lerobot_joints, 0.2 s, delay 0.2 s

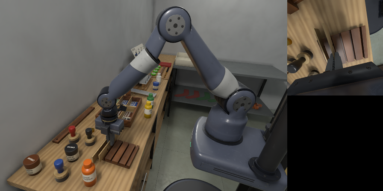R joints -22 53 83 -1 44 110, 510 180 56, 0 -1 -100, -100 -4 0, 3. Torso joints 544. Base. Camera 209 639 564, 29 -84 -45, -94 -35 5
{"j1.pos": -22.0, "j2.pos": 52.8, "j3.pos": 83.3, "j4.pos": -0.7, "j5.pos": 43.9, "j6.pos": 110.3, "grip.pos": 3, "t1.pos": 544.3, "forward.pos": 0.0, "left.pos": 0.0, "turn_left.pos": 0.0}

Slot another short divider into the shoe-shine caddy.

{"j1.pos": -21.5, "j2.pos": 42.0, "j3.pos": 81.8, "j4.pos": -0.1, "j5.pos": 56.4, "j6.pos": 109.9, "grip.pos": 0, "t1.pos": 544.2, "forward.pos": 0.0, "left.pos": 0.0, "turn_left.pos": 0.0}
